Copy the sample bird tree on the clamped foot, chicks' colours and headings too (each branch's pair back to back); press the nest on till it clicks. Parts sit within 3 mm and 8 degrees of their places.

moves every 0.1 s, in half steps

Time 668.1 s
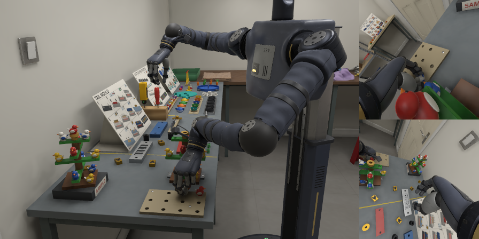C518 R475558572500600500429500430025t515527625i524567625m506567625r490540566l478539559e534524656 L496634479500600500556500583016t515470624i524439625m506439626r491460561l479460555e543569429

L500494500t501490497r499500497l500500498
L500482500r499499498l500499498
L500474500500506500500m500506497l500499498
L500472500500516500500i499505498r500499499
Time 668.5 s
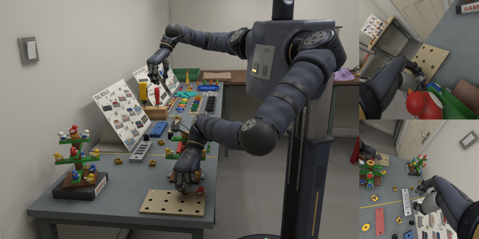C518 R475558572500600500429500430025t515527625i524567625m506567625r490540566l478539559e534524656 L496631480500600500557500582016t515469624i524439625m506439626r490459558l479459552e543568428

L500472500500526500500t501489497r500499499l500499499
L499470502500532500500e499466470
L496468502500536500500r500499499
L495468503500538500500r500498499
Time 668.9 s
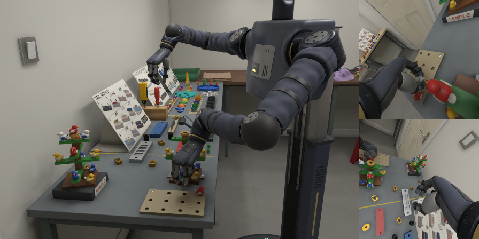C518 R475558572500600500429500430025t515527625i524567625m506567625r490540566l478539559e534524656 L495624480500600500574500567015t515470624i523439625m506439625r490459557l478458551e543561423

L493470505501538498500
L492470506501538498500t500488497m500507498
L492472506500540500500
L489474507500540500500e503462474
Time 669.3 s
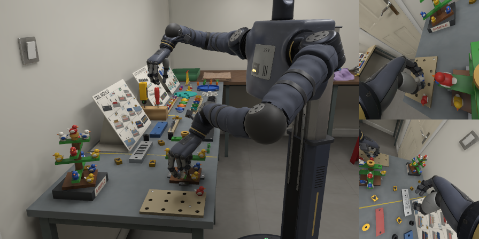C518 R475558572500600500429500430025t515527625i524567625m506567625r490540566l478539559e534524656 L494618481500600500590500543015t515470624i523439625m507439626r490457556l478458551e544555417

L488476508502538501500e502464478
L485476511502538501500e503466481
L487480510500538500500
L484480510500538500500
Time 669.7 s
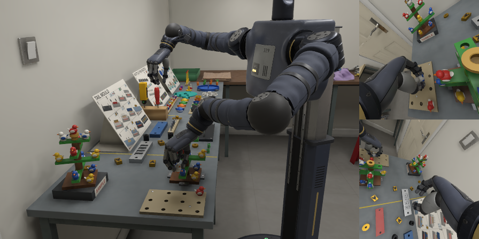C518 R475558572500600500429500430025t515527625i524567625m506567625r490540566l478539559e534524656 L491613483500600500599500516015t515470624i523439625m507439626r490457556l478458551e544547413

L484482510501538498500
L483482512501536498500
L484484513502536501500
L483484514502538501500
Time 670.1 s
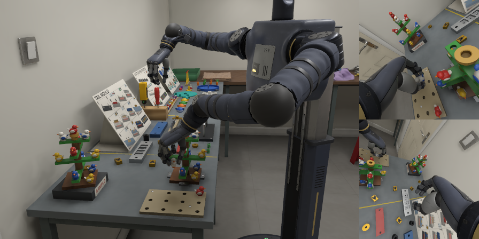C518 R475558572500600500429500430025t515527625i524567625m506567625r490540566l478539559e534524656 L487609486500600500599500488015t515470624i523439625m507439626r490457556l478458551e545542410

L481486513500538500500e494468495
L481486513500538500500e490466499
L484486513500538500500e492470501
L486486514501538498500e490468502
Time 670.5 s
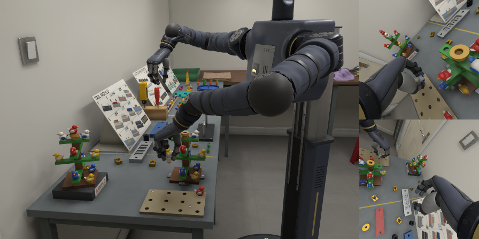C518 R475558572500600500429500430025t515527625i524567625m506567625r490540566l478539559e534524656 L483606489500600499592500460015t515470624i523439625m507439626r490457556l478458551e543536410

L487486515501538498500t501488497i500504499m499508496e485468508
L487484518502538501500e484466510
L490484518502538501500
L492482519500538500500
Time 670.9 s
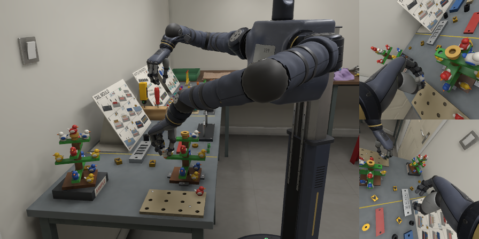C518 R475558572500600500429500430025t515527625i524567625m506567625r490540566l478539559e534524656 L481603492500600500577500436015t515470624i524440625m506440626r490457556l478458551e540529412

L493482520500538500500
L496484520500538500500
L499484520500538500500
L502482520500540500500
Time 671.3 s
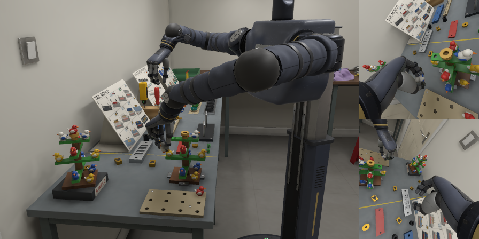C518 R475558572500600500429500430025t515527625i524567625m506567625r490540566l478539559e534524656 L480599497500600500556500417015t515470624i524440625m506440626r490457556l478458551e536524415

L506484521500540500500
L508484522500538500500
L509484520500538500500
L512486520501540498500
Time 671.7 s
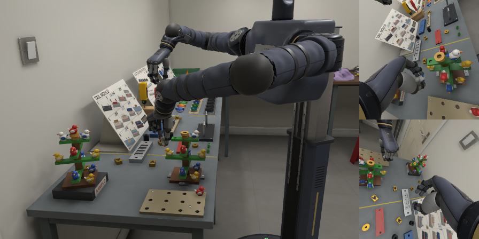C518 R475558572500600500429500430025t515527625i524567625m506567625r490540566l478539559e534524656 L481596501500600500530500405015t515470624i524440625m506440626r490457556l478458551e534527418

L513486522501538498500
L513486522500538500500
L515486520500538500500e485504521
L516486521500538500500e482502524
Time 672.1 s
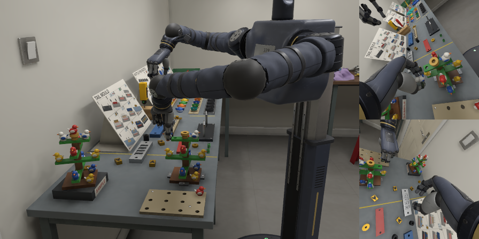C518 R475558572500600500429500430025t515527625i524567625m506567625r490540566l478539559e534524656 L484593506500600500502500400015t515470624i524440625m506440626r490457556l478458551e531530422

L516486524500538500500e480500527
Re500502500 L516488524500538500500
L518488525500538500500
L519492527500536500500
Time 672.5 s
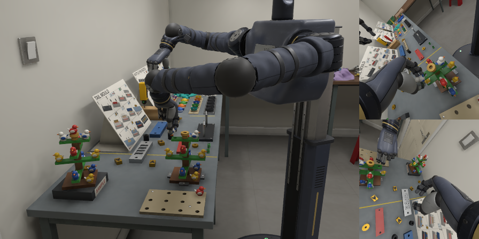C518 R475558572500600500429500430025t515527625i524567625m506567625r490540566l478539559e534524656 L488590511500600500473500404015t515470624i524440625m506440626r490457556l478458551e527530428

L516504521500528500500
L510514513498518499500
L505518504498510499500
hold
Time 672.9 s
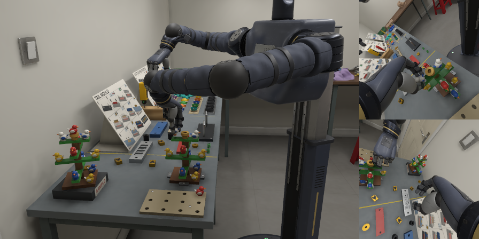C518 R475558572500600500429500430025t515527625i524567625m506567625r490540566l478539559e534524656 L490592514500600500459500409015t515470624i524440625m506440626r490457556l478458551e525532433

hold
L502500501
hold
hold
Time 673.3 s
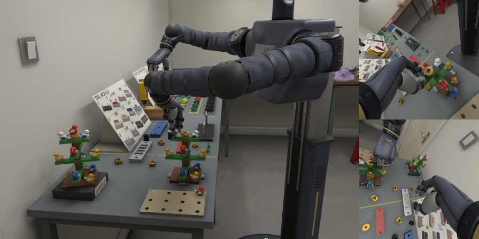C518 R475558572500600500429500430025t515527625i524567625m506567625r490540566l478539559e534524656 L490593514500600500459500409015t515470624i524440625m506440626r490457556l478458551e525533433

L500502500500500503500
L502506501501500506500
L503508500502500507500
L503506500502500507500
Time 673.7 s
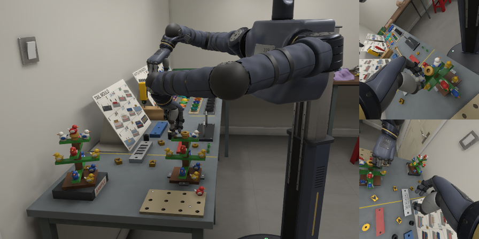C518 R475558572500600500429500430025t515527625i524567625m506567625r490540566l478539559e534524656 L490594515497600500458499409015t515470624i524440625m506440626r490457556l478458551e525533432

L502504501
L500506503
L497506503
L497504503
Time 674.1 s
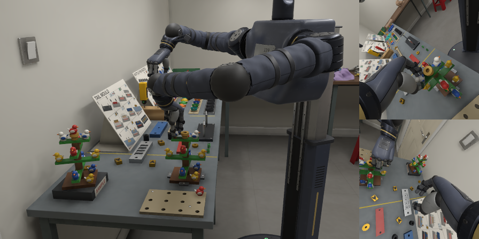C518 R475558572500600500429500430025t515527625i524567625m506567625r490540566l478539559e534524656 L490595515495600501458499409015t515470624i524440625m506440626r490457556l478458551e525534432

L500504500
hold
L501502498
hold
L500500500
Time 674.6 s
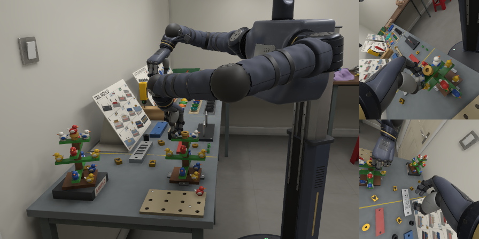C518 R475558572500600500429500430025t515527625i524567625m506567625r490540566l478539559e534524656 L490596515495600501458499409015t515470624i524440625m506440626r490457556l478458551e525534432

hold
L500500500
L500502500
L500506500t501491497i499503499m500505497
Lt500497499i500501500m500502499
Lt500501500i500499500m500499500
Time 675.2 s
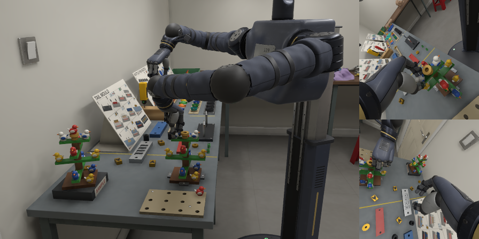C518 R475558572500600500429500430025t515527625i524567625m506567625r490540566l478539559e534524656 L490596515495600501458499409016t515470624i524439625m507439625r490457556l478458551e525535432

Lt500502500i500498500m500498500
Lt500503500i500496500m500497500
Lt500504500i500495500m500496500
Lm500495500r500502504l501502502
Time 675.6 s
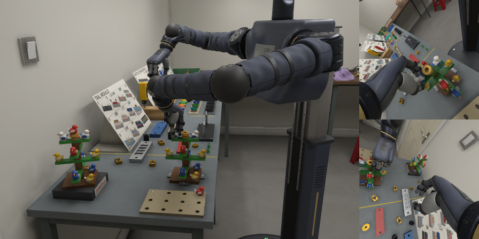C518 R475558572500600500429500430025t515527625i524567625m506567625r490540566l478539559e534524656 L490596515495600501458499409023t515473624i524435625m507436626r490457556l478458551e525535432

Lt500501500i500497500r500501503l500501502
Lr500502507l501502506
Ll500501503
L500498500r500500504
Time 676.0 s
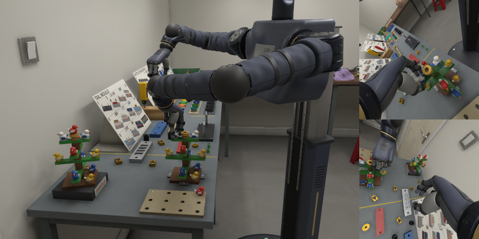C518 R475558572500600500429500430025t515527625i524567625m506567625r490540566l478539559e534524656 L490596515495600501458499409027t515475624i524433625m507432625r490459562l479460556e525535432

L500484500r500500502l500501503
L501464498t500499500r500500502
L504446493500496500500
L508440484498490499500r500500502l500500502e509464476
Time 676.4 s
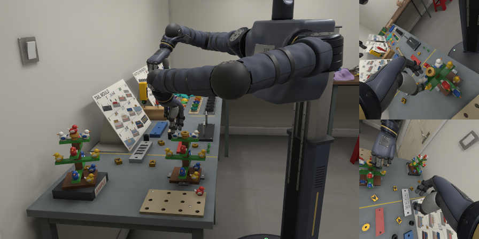C518 R475558572500600500429500430025t515527625i524567625m506567625r490540566l478539559e534524656 L490590515495600501460499409027t515474624i524433625m507432625r490459565l479461559e526532431

L522464455500486497500e527472452
L536500429500482497500e549492429
Re500498500 L542534415500480497500e562508419
L542554415501480498500e566518427
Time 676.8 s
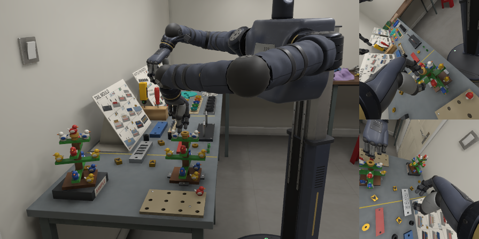C518 R475558572500600500429500430025t515527625i524567625m506567625r490540566l478539559e534523656 L497588502496600500471499404026t515474624i524433625m507432625r490459566l478461560e535529417

L540564421501478496500e568524434
L537566427500478497500e569526443
L535572430500480497500e567528451
L534576434500480497500e562526460
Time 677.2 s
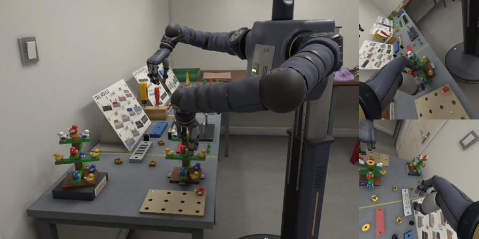C518 R475558572500600500429500430025t515527625i524567625m506567625r490540566l478539559e534524656 L505603485498600500487500401026t515474624i524433625m507432625r490459566l478461560e550534405

L529582446500482497500e547528474
L519584461501484498500
L509570479500490500500
L502548494500496500500
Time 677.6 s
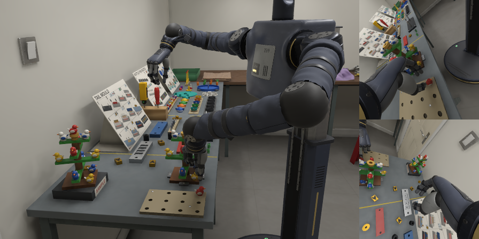C518 R475558572500600500429500430025t515527625i524567625m506567625r490540566l478539559e534524656 L509619477500600500498500400026t515474624i524433625m507432625r490459566l478461560e558541401

L500524500
L499508502
hold
hold
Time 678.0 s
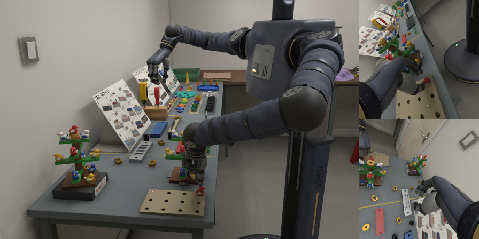C518 R475558572500600500429500430025t515527625i524567625m506567625r490540566l478539559e534524656 L509623477500600500499500400026t515474624i524433625m507432625r490459566l478461560e557543402

L499520502500498500500
L499542502
L499546502
L498538499
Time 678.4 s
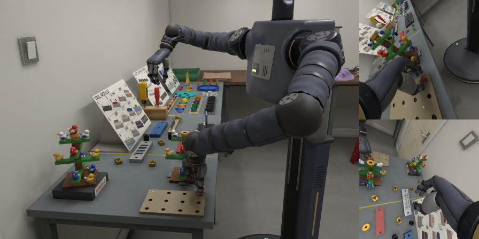C518 R475558572500600500429500430025t515527625i524567625m506567625r490540566l478539559e534524656 L509630477500600500500500400026t515474624i524433625m507432625r490459566l478461560e557547403

L500528500
L500518500
L500508500
hold
